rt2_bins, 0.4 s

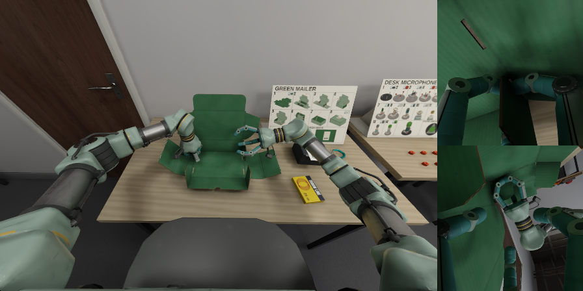R 561 -83 927, 3 94 -33, -62 28 73, 70, tips 0 -43 146, 37 21 145, -37 21 145. L 576 124 811, 9 -8 -99, 3 100 -7, 1, tips 0 10 131, 6 -5 132, -5 -5 132. Base. Head 1 45. Camera 106 0 1376, 70 1 -71, 1 -100 0

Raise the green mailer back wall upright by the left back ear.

0 129 129 113 129 128 127 130 128 128 128 128 128 128 128 128 128 128 128 128 128 128 128 255 128 128 128 128 128 128 128 128 128 128 128 128 128 128
